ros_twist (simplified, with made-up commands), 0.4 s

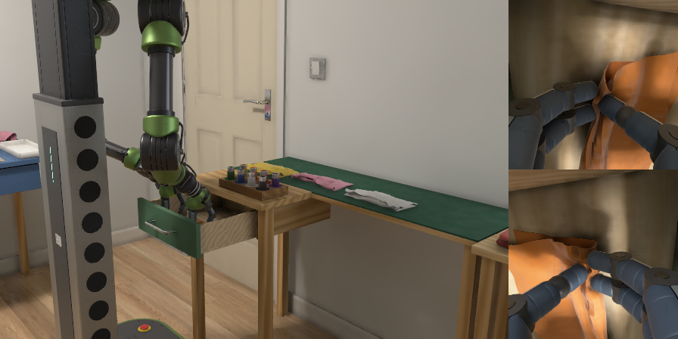R 283 -80 680, 12 0 -99, -99 1 -12, 1, tips 0 -14 143, 12 4 144, -12 4 144. L 279 94 681, 12 0 -99, 99 5 12, 0, tips 0 13 143, 12 -5 144, -12 -4 145. Base. Camera -691 -1589 1337, 60 76 -24, 78 -62 0

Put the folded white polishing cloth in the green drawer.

right_twist: {linear: {x: -0.010, y: -0.001, z: 0.004}, angular: {x: 0.00, y: 0.12, z: 0.00}}
right_gripper: {position: 0.025}
right_thumb: {thumb_x: 0.000, thumb_y: -0.007, thumb_z: 0.002}
right_index: {index_x: 0.000, index_y: 0.011, index_z: 0.002}
right_middle: {middle_x: 0.000, middle_y: 0.009, middle_z: 0.002}
left_twist: {linear: {x: -0.011, y: 0.001, z: 0.004}, angular: {x: 0.01, y: 0.12, z: -0.02}}
left_gripper: {position: 0.025}
left_thumb: {thumb_x: 0.000, thumb_y: 0.009, thumb_z: 0.002}
left_index: {index_x: 0.000, index_y: -0.011, index_z: 0.001}
left_middle: {middle_x: 0.000, middle_y: -0.011, middle_z: -0.001}
cmd_vel: {linear: {x: 0.000, y: 0.000}, angular: {z: 0.000}}
